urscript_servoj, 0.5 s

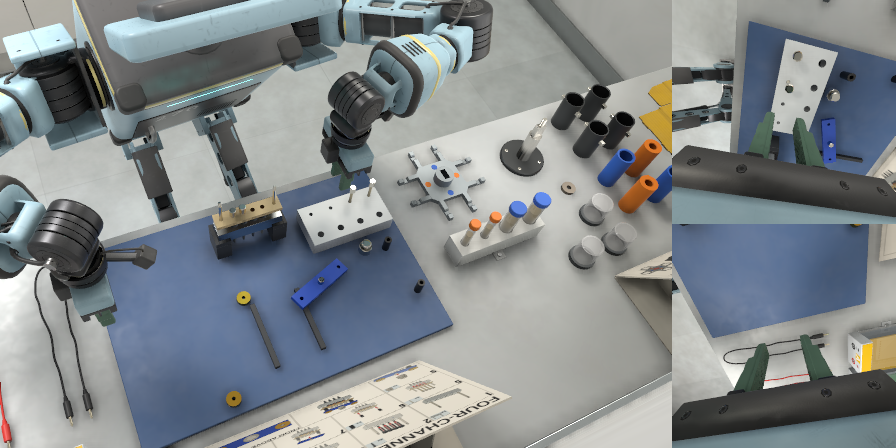R joints 148 58 -95 105 107 -102 -36, 485 -315 181, 0 0 -100, 100 -9 0, 42. L joints 145 43 -92 122 -70 92 -16, 415 158 146, 1 0 -100, 100 -9 1, 26. Torso joints 301. Base. Camera 943 -278 1066, -41 34 -85, 50 86 11
servoj([2.5886, 1.0159, -1.6505, 1.8383, 1.8630, -1.7803, -0.6330]) # right
rq_move(157) # right
servoj([2.5366, 0.7426, -1.6062, 2.1235, -1.2257, 1.6068, -0.2821]) # left
rq_move(195) # left
set_torso([0.301])
set_base([0.000, 0.000, 0.0000])

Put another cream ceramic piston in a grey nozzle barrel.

servoj([2.4884, 0.8455, -1.6372, 2.1649, -1.2965, 1.5955, -0.3494]) # left
